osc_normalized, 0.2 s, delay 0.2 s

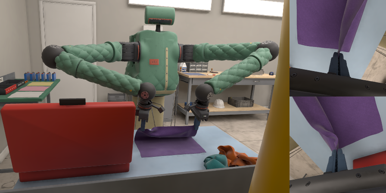R 602 -211 95, -24 0 -97, 93 -30 -23, 3. L 619 78 93, -25 1 -97, -97 1 25, 2. Base. Camera 1623 -450 504, -95 23 -22, 22 97 4

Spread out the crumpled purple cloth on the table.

[0.111, -0.002, -0.075, -0.031, 0.065, -0.103, 0.99, 0.123, -0.004, -0.075, -0.003, 0.075, 0.001, 1.00, 0.000, 0.000, 0.000]
